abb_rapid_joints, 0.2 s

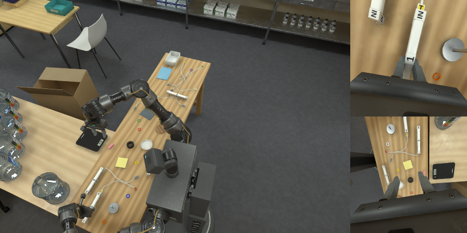R joints 140 15 -119 83 -71 54 -112, 533 -136 434, 0 18 -98, 100 1 0, 50. L joints 93 32 -117 88 -52 15 53, 562 213 37, -4 -30 -95, -100 8 1, 22. Torso joints 735. Base. Camera -107 388 1563, 18 -55 -82, -97 -26 -4
T_ROB_R: MoveAbsJ [140.3,15.3,-119.5,83.2,-71.2,53.8,-112.4], vmax, fine, tool0;
T_ROB_R: g_MoveTo 50.0;
T_ROB_L: MoveAbsJ [93.4,32.3,-116.8,87.7,-51.7,15.1,53.2], vmax, fine, tool0;
T_ROB_L: g_MoveTo 21.6;
Set_torso [735.1];
Set_base [0.0,0.0,0.0];

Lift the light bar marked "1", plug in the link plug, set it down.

T_ROB_R: MoveAbsJ [140.4,15.4,-119.4,83.3,-71.2,53.7,-112.3], vmax, fine, tool0;
T_ROB_L: MoveAbsJ [91.6,31.9,-116.9,86.4,-50.6,14.1,52.3], vmax, fine, tool0;
T_ROB_L: g_MoveTo 0.0;
